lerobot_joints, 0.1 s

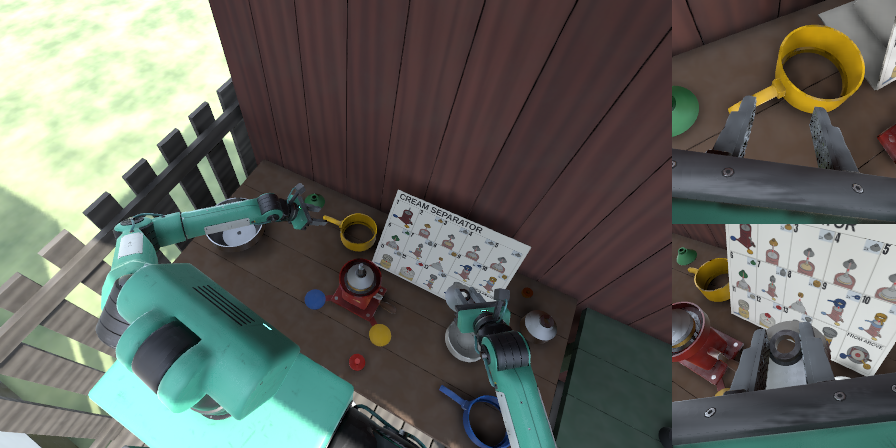R joints 3 60 -11 130 -122 48 5, 528 -277 321, 66 48 -57, 59 -81 0, 27. L joints 32 51 -55 98 -127 32 3, 641 237 140, 60 -46 -66, -61 -79 0, 49. Torso joints 726. Base. Camera 66 -189 1227, 45 28 -85, 51 -86 -2
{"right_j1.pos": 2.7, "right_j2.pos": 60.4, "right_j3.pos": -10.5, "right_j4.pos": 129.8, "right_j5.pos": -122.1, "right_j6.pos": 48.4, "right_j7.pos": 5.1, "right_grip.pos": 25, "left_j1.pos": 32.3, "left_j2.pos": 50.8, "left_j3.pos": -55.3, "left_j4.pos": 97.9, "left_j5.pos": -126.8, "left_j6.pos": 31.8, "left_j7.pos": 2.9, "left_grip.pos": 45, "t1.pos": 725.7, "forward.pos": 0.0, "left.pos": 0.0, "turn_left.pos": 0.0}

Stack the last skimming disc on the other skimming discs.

{"right_j1.pos": 12.2, "right_j2.pos": 57.2, "right_j3.pos": -14.5, "right_j4.pos": 133.4, "right_j5.pos": -122.3, "right_j6.pos": 56.3, "right_j7.pos": 8.9, "right_grip.pos": 1, "left_j1.pos": 36.1, "left_j2.pos": 51.3, "left_j3.pos": -59.1, "left_j4.pos": 88.4, "left_j5.pos": -109.8, "left_j6.pos": 24.8, "left_j7.pos": -13.8, "left_grip.pos": 45, "t1.pos": 725.6, "forward.pos": 0.0, "left.pos": -0.2, "turn_left.pos": 0.0}
